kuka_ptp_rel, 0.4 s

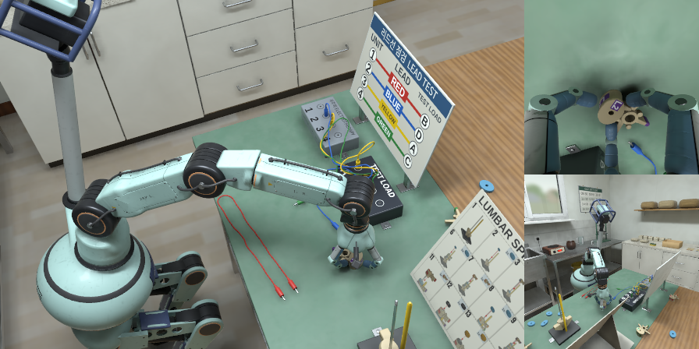R joints 34 44 46 7 79 -160, 558 -352 14, 0 -1 -100, -58 81 -1, 45, tips 0 -30 133, 26 15 133, -27 15 133. Torso joints 51. Base. Camera 178 -1123 1322, 15 65 -74, 94 -32 -10

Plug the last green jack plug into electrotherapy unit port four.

PTP_REL {A1 -0.49, A2 -0.77, A3 -5.02, A4 -0.78, A5 6.67, A6 1.24}
GRIP(45.0)
